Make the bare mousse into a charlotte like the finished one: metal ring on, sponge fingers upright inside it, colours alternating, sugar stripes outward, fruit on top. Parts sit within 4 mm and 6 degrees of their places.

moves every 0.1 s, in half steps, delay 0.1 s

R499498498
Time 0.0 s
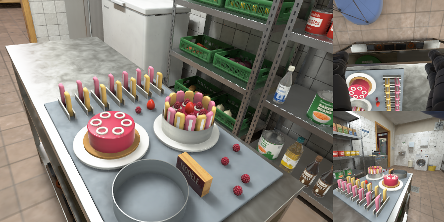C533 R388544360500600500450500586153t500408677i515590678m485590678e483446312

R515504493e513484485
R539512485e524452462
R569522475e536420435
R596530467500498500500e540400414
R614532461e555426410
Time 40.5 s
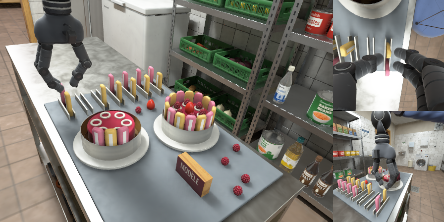C533 R439581392496600498419496441020t500478677i515520678m485520679e512451325

R497536500
R497524500
R497508500
hold
hold
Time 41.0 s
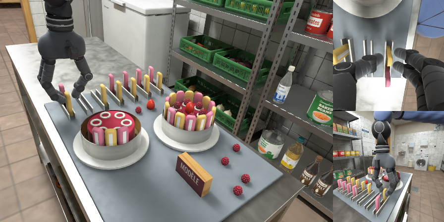C533 R439588392496600498419496441020t500478677i515520678m485520679e512455326

Rt500506500i500494500m500494500
hold
Rt500506500i500494500m500494500
Rt500506500i500494500m500494500
Rt500506500i500494500m500494500
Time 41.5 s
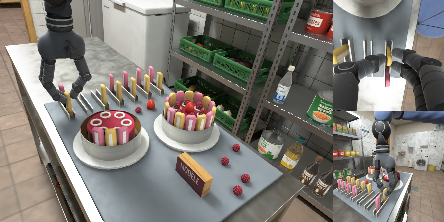C533 R439588392497600498419496441007t500485677i515514678m485515679e512455326

Rt500500499i500497499m500499499
Rt500504498i500497498m500496498
Rt500507496i500495497m500494497
Rt500510496i500495497m500493497
hold
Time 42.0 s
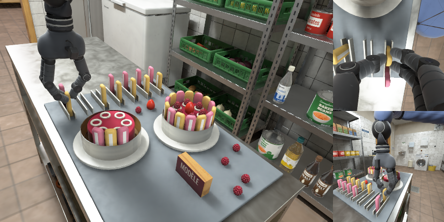C533 R439588392496600498419496441004t500486677i515512678m485513678e512455326

Ri500495498
Rt500508497
hold
hold
R497474500
R500450497e499466486
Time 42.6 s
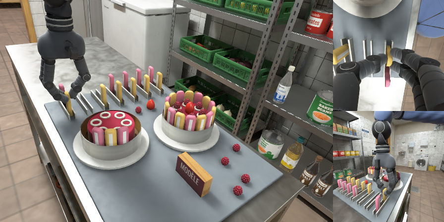C533 R439586392496600498419496441004t500487676i515512678m485513678e512454325

R511432479500496500500e509450466
R524426456500492500500
R540436434500488500500
R553456417499484498500
R558466411499484498500e549470405
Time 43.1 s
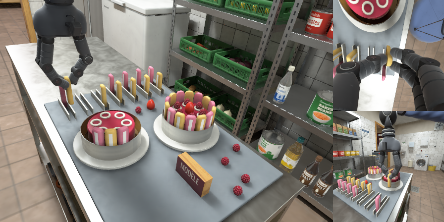C533 R448569377497600498425497434004t500487676i515512678m485513678e520441308

R558466411497484500500e545468400
R555468410497486500500e544472396
R553470417499486498500
R540480437
R526490458497496500500
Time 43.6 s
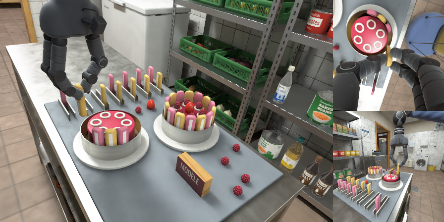C533 R463561355498600499434497425004t500487676i515512678m485513678e531434282

R511498479
hold
hold
hold
R497510502499494498500
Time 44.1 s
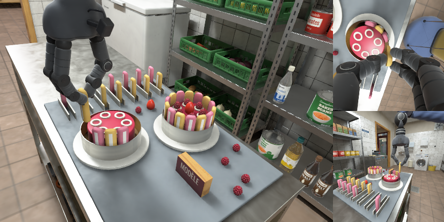C533 R465562352498600497434497425004t500487676i515512678m485513678e532434279

R497526502500488497500
R497538502503488498500e504520515
R497544502503488498500
R497552500
R497556500
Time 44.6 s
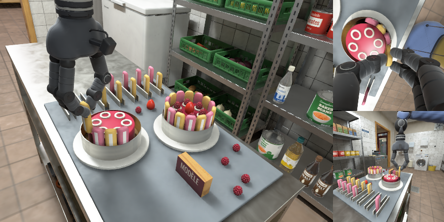C533 R465573352500600498442498418004t500487676i515512678m485513678e533440285

R497550500
R496540498
R494526499
R496514501
R498506501
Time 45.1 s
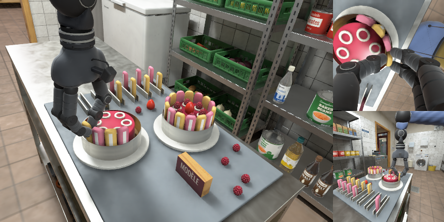C533 R464583352500600498442498418004t500487676i515512678m485513678e534449289

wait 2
Rt500506498i500496499m500495498
Rt500502499i500499499m500498499
Rt500499500i500501500m500501500
Rt500498500i500502500m500502500
Rt500497500i500503500m500503500
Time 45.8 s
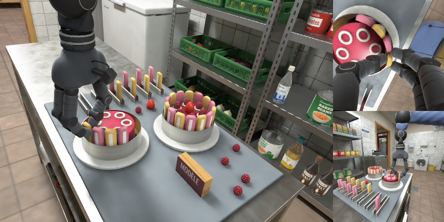C533 R464584352500600498442499418007t500485677i515514678m485514678e534449289

Rt500496500i500504500m500504500
Rt500496500
hold
R497492500i500502500e499492496
R497466500e495474486
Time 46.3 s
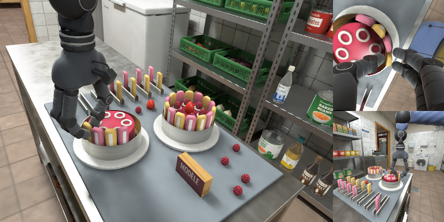C533 R464583352500600498442499419015t500480677i515518678m485518678e534448289

R492442506e492462483
R471444535498506501500e479468519
R450460570498514501500t500498500i500502500m500502500e463482561
R435486597498518501500e453504591
R427506606498520501500t500498500e449520604
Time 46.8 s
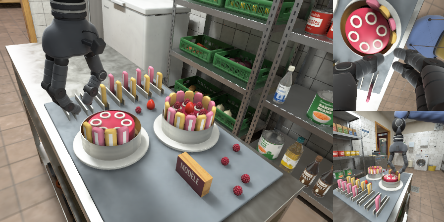C533 R455572366499600498435498424018t500479677i515520678m485519678e525441300

R426514607498520501500e444528605
R426516607501522502500e442532599
R426516604501522502500e440534593
R429514599501520502500e440534586
R442510579503514500500e451528565
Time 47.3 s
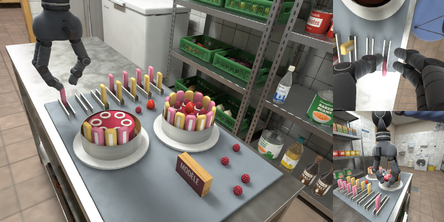C533 R436577396497600496421495439020t500478677i515520678m485520678e508448328

R461508555503506500500e466520541
R482502526
hold
R499498498
hold
